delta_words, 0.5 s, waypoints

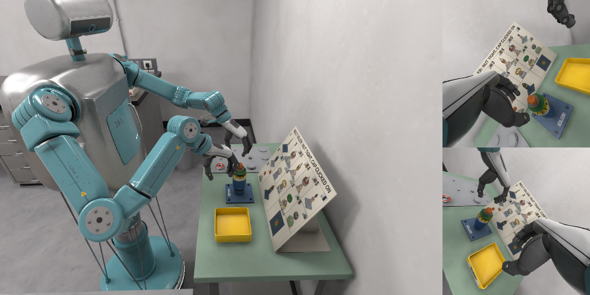R -16 476 599, 0 100 -1, 92 0 39, 48, tips 15 15 124, 21 78 125, 4 78 125. L 50 521 799, -1 100 0, -93 -1 38, 43, tips 15 -18 124, 21 -76 125, 4 -76 125. Base. Camera 1552, -1 53 85, 100 3 0

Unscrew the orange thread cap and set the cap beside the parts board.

R right 20 down 3 away 41 tipaway 0 open 1t500500500i500500500m500501500 L right 10 down 42 near 23 tipaway 0 open 1t500500500i500500500m500500500 B500500500
